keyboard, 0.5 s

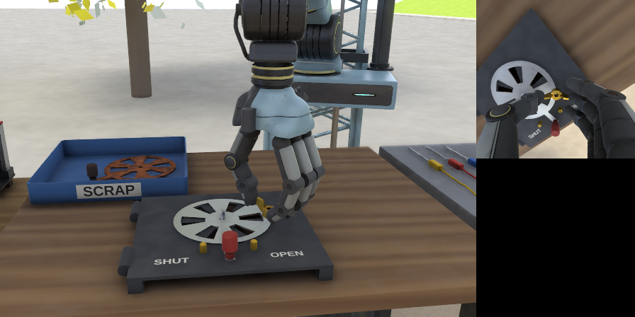R 49 291 645, 0 100 0, 80 0 -60, 44, tips 0 -33 176, 30 28 177, 0 35 179, -30 28 177. Base. Camera 372, 0 33 94, 100 0 0

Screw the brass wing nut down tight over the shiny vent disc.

> a62 f1 w26 q26 x15
